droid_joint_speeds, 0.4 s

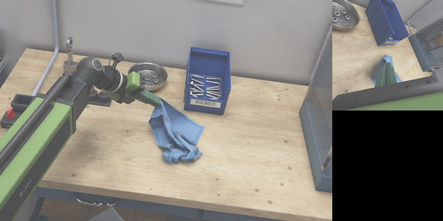R joints 56 72 -48 -62 1, 313 -682 125, -28 -75 -59, -57 -37 73, 1. Torso joints 677. Camera -464 24 987, 54 -53 -65, -63 -77 10

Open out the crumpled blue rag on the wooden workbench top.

[-0.12, -0.008, -0.25, -0.03, 0.84, 1.00, -0.001]
